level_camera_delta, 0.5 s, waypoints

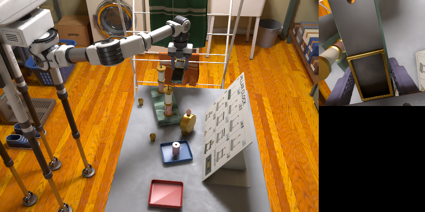R 83 793 1201, 0 100 0, 98 0 -18, 54. Camera 1005, -1 66 75, 100 2 0

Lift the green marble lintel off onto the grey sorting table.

R579640469500521500490
